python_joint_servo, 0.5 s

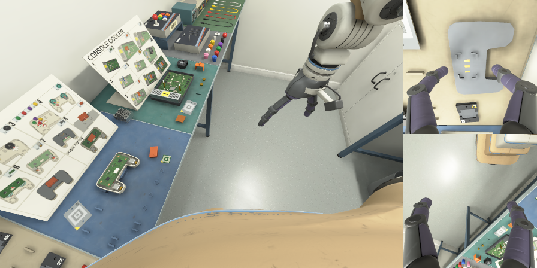R joints -37 136 40 129 -61 22 74, 307 -325 270, 0 0 -100, 0 100 0, 126, tips 0 -74 146, 0 74 147. L joints 92 98 -139 65 -45 18 -54, 87 715 36, 0 0 -100, 48 88 0, 75, tips 0 46 146, 0 -46 147. Torso joints 633. Base. Camera 81 -16 630, 53 -14 -83, -25 -97 0
right.servo_j([-0.650, 2.375, 0.691, 2.250, -1.063, 0.381, 1.298])
right.gripper.move(0.126)
right.move_thumb(0.000, -0.074, 0.146)
right.move_index(0.000, 0.074, 0.147)
left.servo_j([1.600, 1.712, -2.426, 1.141, -0.790, 0.306, -0.946])
left.gripper.move(0.075)
left.move_thumb(0.000, 0.046, 0.146)
left.move_index(0.000, -0.046, 0.147)
torso.move(0.633)
base.move(0.000, 0.000, 0.000)

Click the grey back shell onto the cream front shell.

right.servo_j([-0.649, 2.374, 0.691, 2.251, -1.063, 0.380, 1.298])
left.servo_j([1.588, 1.652, -2.576, 1.139, -0.624, 0.354, -0.833])
left.gripper.move(0.076)
base.move(0.000, 0.000, 0.001)
